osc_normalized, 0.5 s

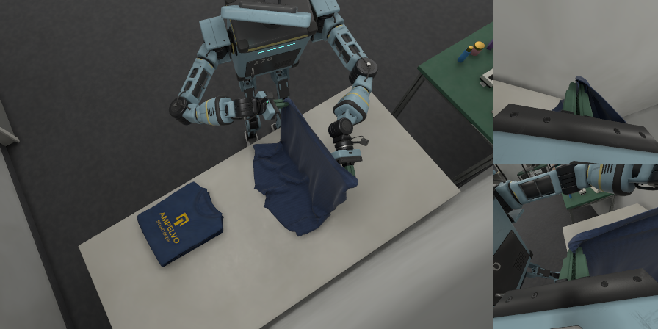R 409 -44 390, -14 86 -49, 99 16 1, 3. L 809 89 398, 97 -11 -21, 0 -87 49, 3. Base. Camera 1099 -328 1623, -36 5 -93, 26 96 -5

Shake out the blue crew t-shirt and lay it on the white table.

[-0.057, 0.218, -0.097, -0.014, -0.003, 0.019, 1.00, -0.062, 0.215, -0.097, -0.053, 0.079, -0.020, 1.00, 0.000, 0.000, 0.000]
